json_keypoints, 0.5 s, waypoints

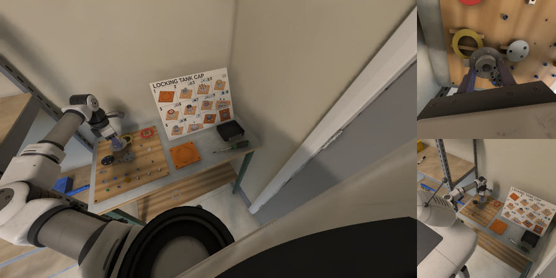R 818 206 869, 1 0 -100, -92 -39 -1, 48. Base. Camera 241 -32 1397, 59 -27 -76, -41 -91 0
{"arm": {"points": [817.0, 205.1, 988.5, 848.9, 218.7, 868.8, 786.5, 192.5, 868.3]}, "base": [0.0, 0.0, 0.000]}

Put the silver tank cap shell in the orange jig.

{"arm": {"points": [716.1, 27.6, 988.0, 743.2, 38.5, 868.1, 689.5, 17.4, 867.9]}}
